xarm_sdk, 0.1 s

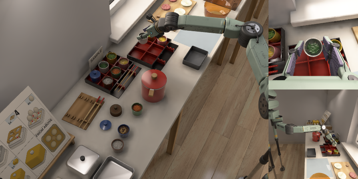R 961 -206 114, 67 -9 -74, -13 -99 0, 53. Base. Camera 335 884 1247, 32 -52 -79, -84 -54 1
arm.set_servo_cartesian([961.2, -206.0, 113.6, 180.0, -42.7, -7.7])
arm.set_gripper_position(378)
base.move(0.0, 0.0, 0.0)

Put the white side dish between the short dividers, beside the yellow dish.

arm.set_servo_cartesian([961.8, -216.2, 92.6, 179.7, -42.7, -7.6])
arm.set_gripper_position(322)
base.move(0.1, 0.0, 0.0)
